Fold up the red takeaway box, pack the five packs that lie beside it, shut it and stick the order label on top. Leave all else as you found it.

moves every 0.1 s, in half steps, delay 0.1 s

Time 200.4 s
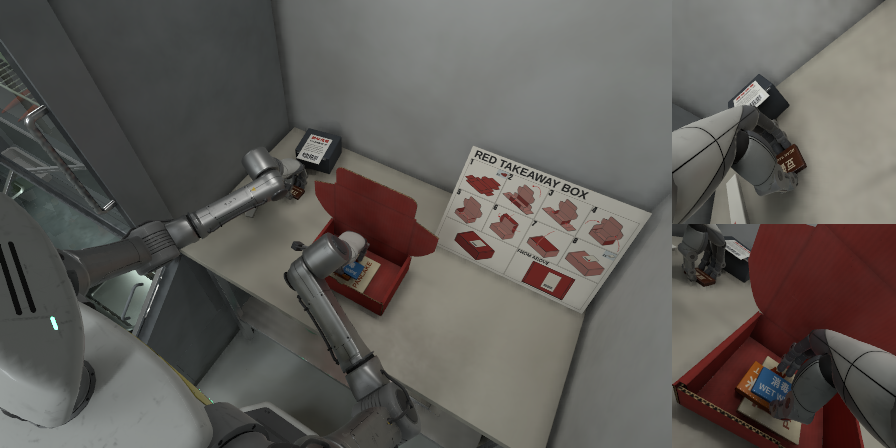C555 R502738392500600501553500585046t513519634i525580636m507581635r489579631e519711290 L463752463500600500447500415036t514477635i525425636m507424636r489425632e388703378

R524444482501500498500t499497500r500507500 Lt501487496i499504498m500501498
R556462455505500497500t500499500i500502500e546494461 L501500498t501487497
R577474438507500496500e557498435 L501500496t501486497i499507498m500504499r500502500
R582478433507500496500e555496426 Lt501487498
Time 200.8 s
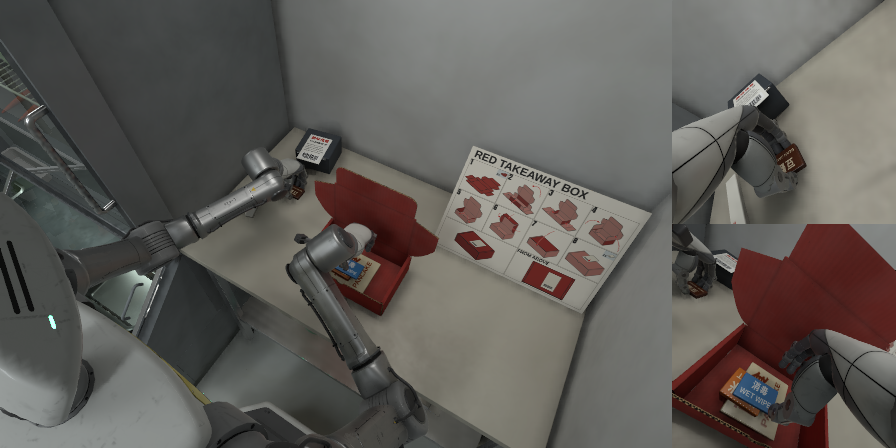C555 R510728386502600503553496585057t513514634i525587636m507587635r489587631e527710283 L463753463500600500447500415036t514475634i524423635m507423635r489424631e388703378

R582478435507500496500e551494425 L501488496t501487498
R579478436508500494500e550490422 L501474498t501487498i500507499
R579478436508500494500e546486421 L498450499t501487497r500503499
R579476436507500496500e542480420 L498428499t501487497
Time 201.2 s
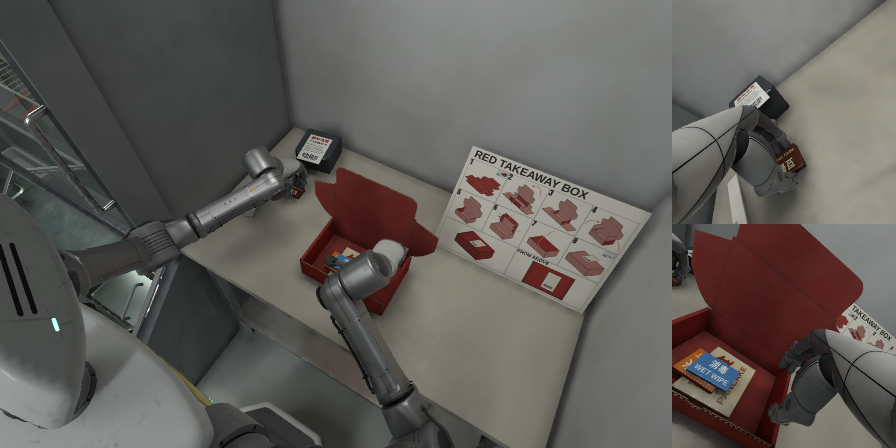C555 R528723372505599510552489584057t513514634i525587636m507587635r489587631e538708265 L463749462500600500447500415036t514475634i525423635m507423635r489424632e387702379

R580476435505500495500e539476417 L499440498t501487497
R577478436505500495500e536474419 Lt501487497r500502499
R554484454505502495500e524480442 Lt501487497
R524492482e510492478 L500498500t501487497
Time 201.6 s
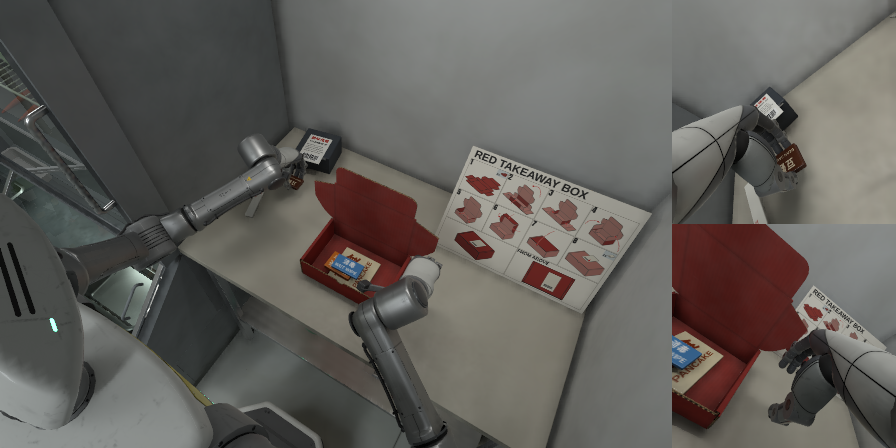C555 R545719359509599514552483584057t513514634i525587636m507587635r489587631e545703248 L463740462500600500447500415035t514475634i525424635m507423635r488424631e386701380

Lt501487497r500501500
Lt501487498
R496498499 Lt501487498
Lt501487497
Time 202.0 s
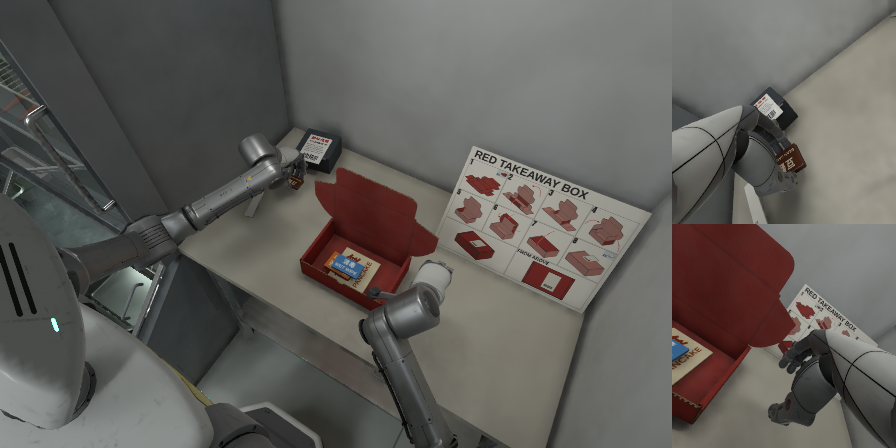C555 R546718358509598515552482583057t513514634i525587636m507587635r489587631e545703248 L463740462500600500447500415035t514475634i525423635m507423635r488423631e386701381

R499500496 Lt501487497
R499500496 Lt501487497
L496498499t501487497r500502499
Lt500487497
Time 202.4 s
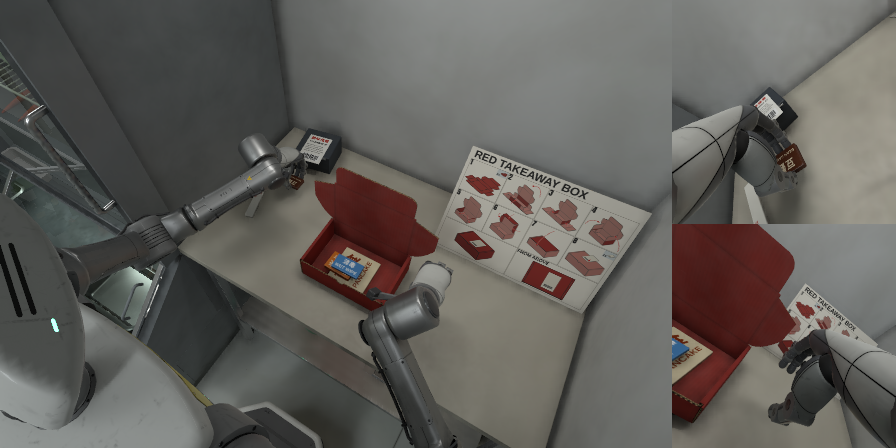C555 R546718358509598515552482583057t513514634i525587636m507587635r489587631e545703247 L463740462500600500447500415035t514475634i525423635m507423635r488423631e386701381

Lt500487497
Lt500487497r500501500
R499498498 L498492485t500487497
L493478448t500487497
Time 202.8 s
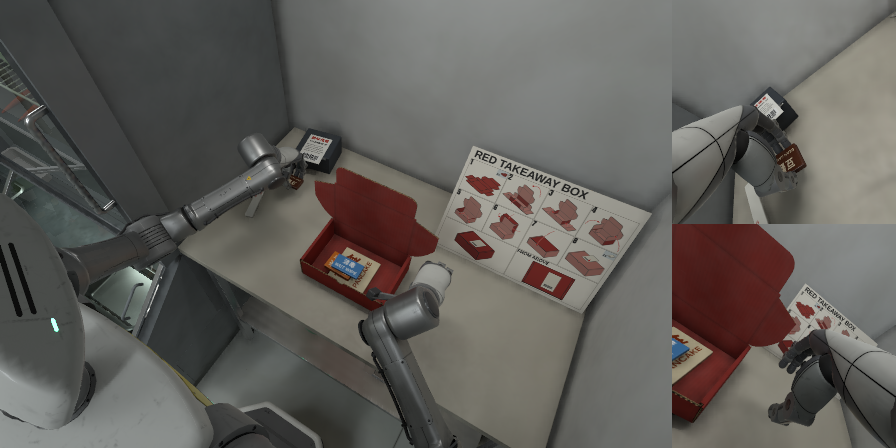C555 R546718358509598515552482583057t513514634i525587636m507587635r489587631e545703247 L463739461500600500447500415035t514475634i525423635m507423635r488423631e385701380

L486464413t500487497
L484458398t500487497
L487458395t500487497
L491462396t500487497
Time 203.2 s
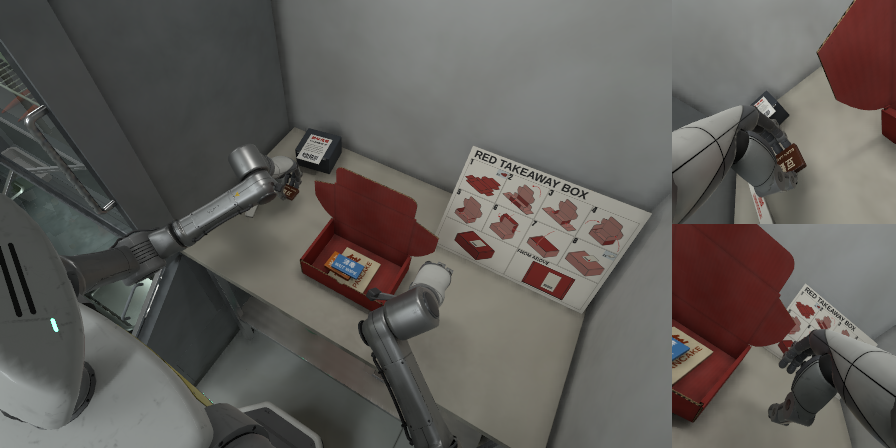C555 R546718358509598515552482583057t513514634i525587636m507587635r489587631e545703247 L460731441500600501447501415035t514475634i525423635m507423635r488423631e378708371

L501466397t500487497
L519474399t500487497
L540482405t500487497e529516477
L564494416t500487497
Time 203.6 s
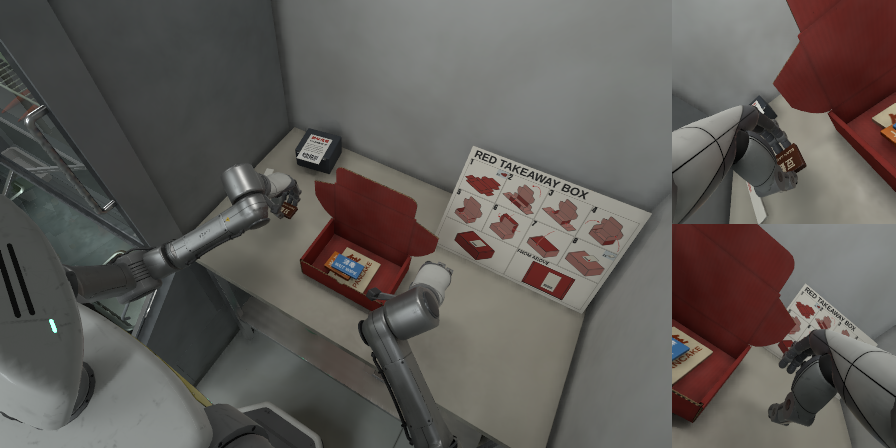C555 R546718358509598515552482583057t513514634i525587636m507587635r489587631e545703247 L464726420500600501447501415035t514475634i525423635m507423635r488423631e379714364

L580504426t500487497
L587510432t500487497
L588510437t500487497e567498489
L588510437t500487497e552482516
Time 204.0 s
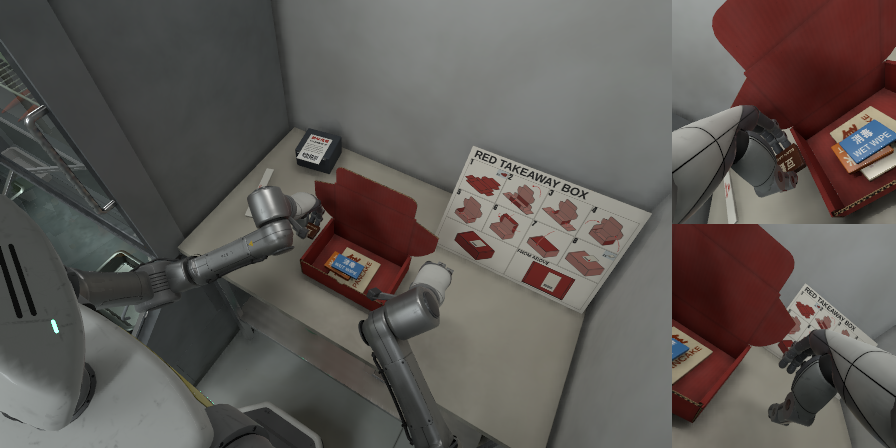C555 R546718358509598515552482583057t513514634i525587636m507587635r489587631e545703248 L482728405499600500447500415035t514475634i525423635m507423635r488423631e393715360

L588510437t500487497e545468539
L585510438t500488497e548460546
L580518443t500488497e549460542
L564536455t500487497e537468533
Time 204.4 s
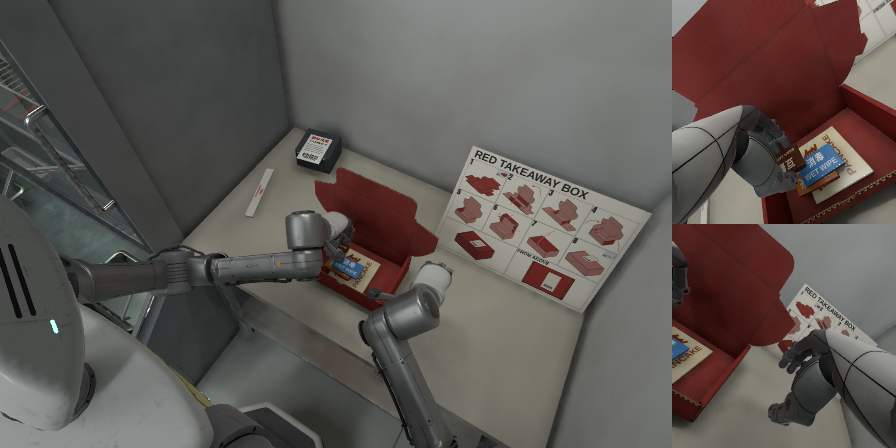C555 R546718358509598515552482583057t513514634i525587636m507587635r489587631e545703247 L501731392499600500447500415035t514475634i525423635m507423635r488423631e404707368

L544550468t500487498e524484513
L519550484t500487498r501502500
L501540496t500487497
L494522498t500487497
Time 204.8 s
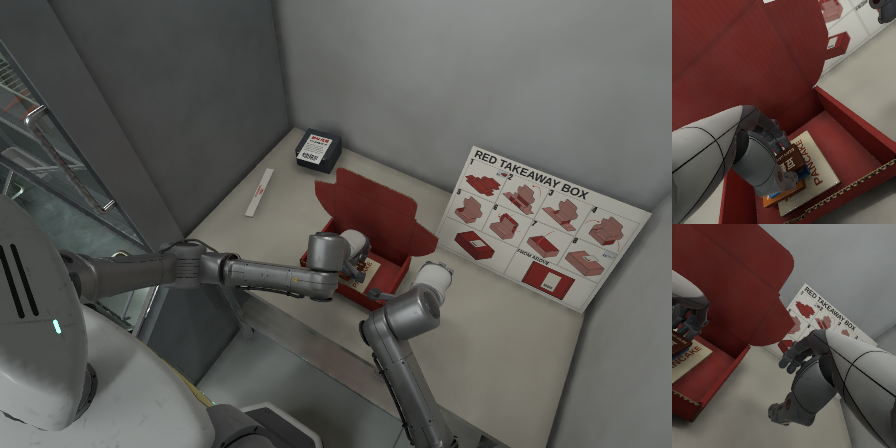C555 R546718358509598515552482583057t513514634i525587636m507587635r489587631e545703247 L507741388499600500447500415035t514475634i525423635m507423635r489423631e407706368

Lt500487497
Lt500487497
Lt500487497
Lt500487497
Lt500487497
L498498501t500487497
L497500503t500487497
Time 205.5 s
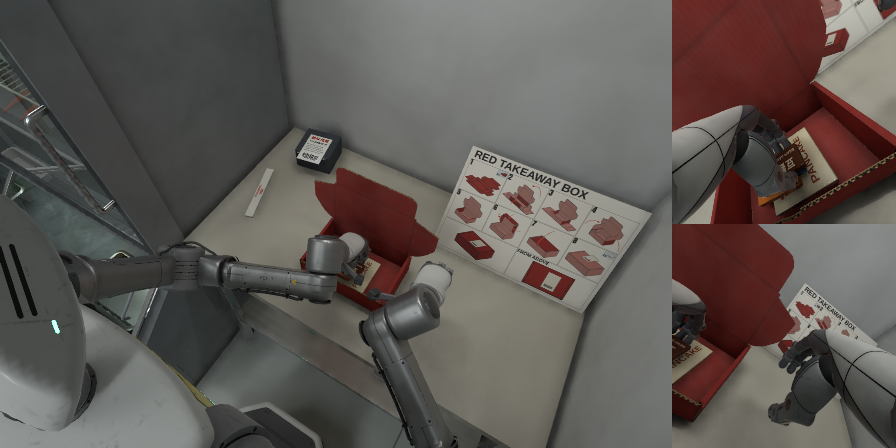C555 R546718358509598515552482583057t513514634i525587636m507587635r489587631e545703247 L507742388499600500447500415035t514475634i525423635m507423635r489423631e406707368

Lt500487497
L496498499t500487497
Lt500487497
Lt500489498
Lt500495499i500503499m500502499r500501500
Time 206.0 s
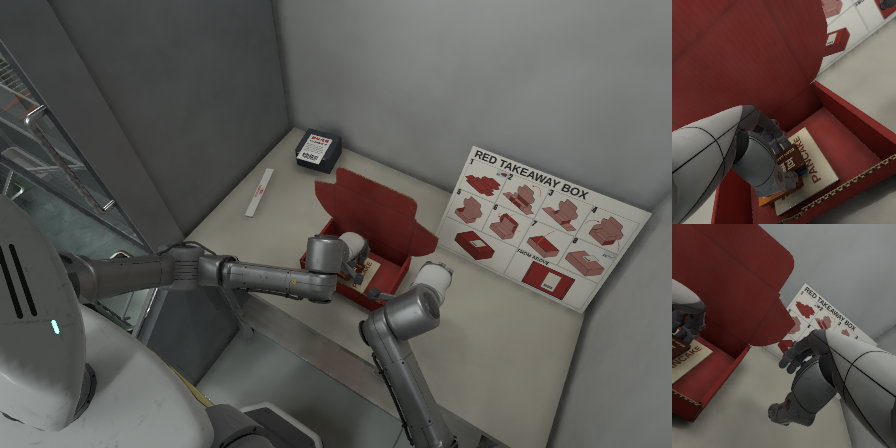C555 R546718358509598515552482583057t513514634i525587636m507587635r489587631e545703247 L507742388499600500447500415036t514475634i525423635m507423635r489423631e406707368

Lt500501500i500499500m500499500r500499500
hold
Li500499500m500499500r500499500
Lt500501500i500499500m500499500r500499500
Lt500502500i500498500m500498500r500498500
Lt499506500i500495500m500495500r500493500
Li500494500m500495500
hold
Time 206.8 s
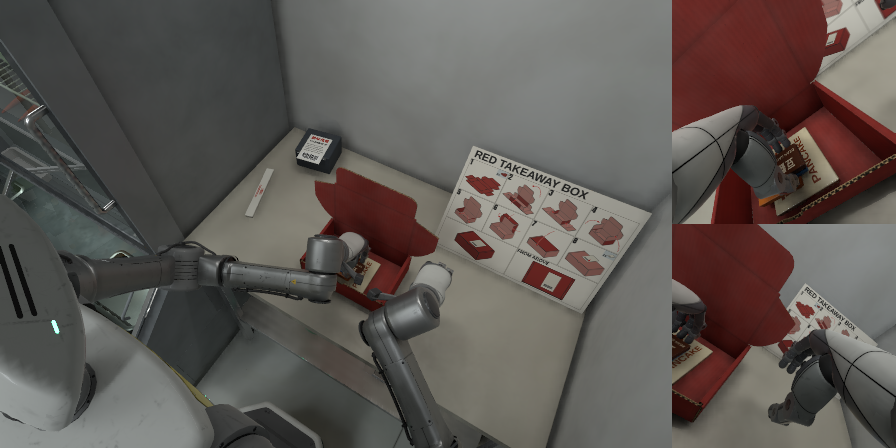C555 R546718358509598515552482583057t513514634i525587636m507587635r489587631e545703247 L507742388499600500447500415046t513481634i525418635m507418635r489417632e406707368

hold
Lr499499500
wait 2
L498496499
L498464499
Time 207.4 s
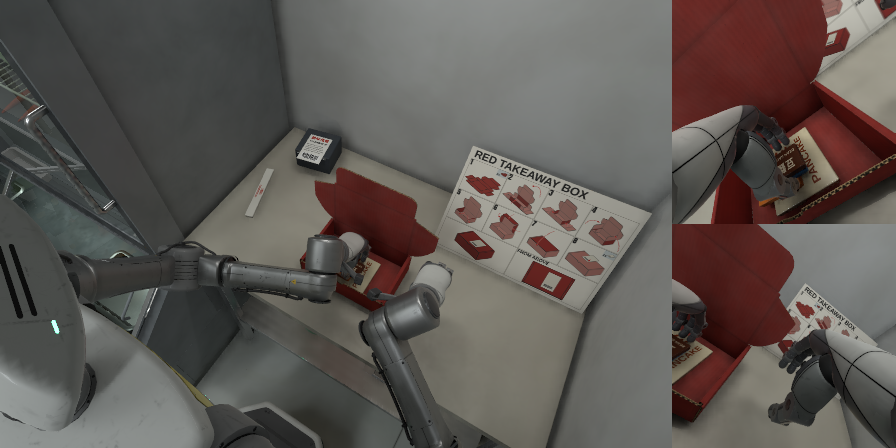C555 R546718358509598515552482583057t513514634i525587636m507587635r489587631e545703247 L507742388499600500447500415051t513483634i525415635m507416635r488414632e406707368

L496420499
L472422511502498499500e493484525
L437454526505492497500e456496523
L413478539507488498500e433506517
